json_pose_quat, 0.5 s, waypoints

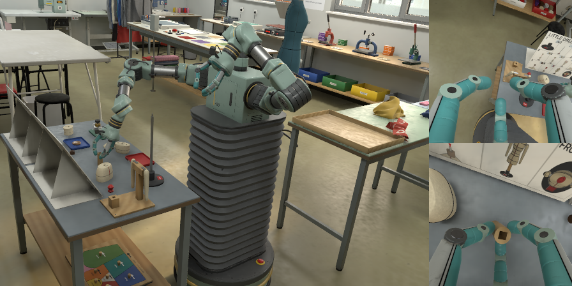R 587 -269 64, 41 -10 -91, -23 -97 0, 22, tips 0 -18 148, 17 10 148, -17 10 148. L 430 270 499, 64 -6 -77, 52 -70 49, 32, tips 0 24 146, 21 -12 146, -21 -12 146. Base. Camera 1263 1394 882, -58 -72 -38, -80 60 8
{"right": {"position": [0.587, -0.269, 0.064], "rotation": [0.026, 0.970, -0.110, 0.215], "gripper": 0.022, "thumb": [0.000, -0.018, 0.148], "index": [0.017, 0.010, 0.148], "middle": [-0.017, 0.010, 0.148]}, "left": {"position": [0.430, 0.270, 0.499], "rotation": [0.158, 0.870, 0.355, 0.304], "gripper": 0.032, "thumb": [0.000, 0.024, 0.146], "index": [0.021, -0.012, 0.146], "middle": [-0.021, -0.012, 0.146]}, "base": [0.000, 0.000, 0.000]}

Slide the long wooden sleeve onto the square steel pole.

{"right": {"position": [0.587, -0.270, 0.063], "gripper": 0.006, "thumb": [0.000, -0.014, 0.145], "index": [0.012, 0.006, 0.144], "middle": [-0.011, 0.006, 0.144]}, "left": {"thumb": [0.000, 0.025, 0.146], "index": [0.021, -0.011, 0.147], "middle": [-0.020, -0.011, 0.147]}}
